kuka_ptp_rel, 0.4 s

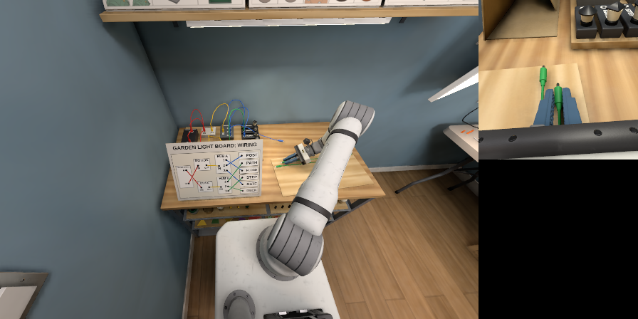R joints 37 66 85 41 79 21, 519 -167 21, -6 85 -53, 100 7 0, 12. Torso joints 520. Base. Camera -3 145 772, 59 -4 -80, -7 -100 0

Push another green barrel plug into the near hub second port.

PTP_REL {A1 0.03, A2 -2.08, A3 1.30, A4 -0.12, A5 0.17, A6 0.14}
GRIP(0.0)
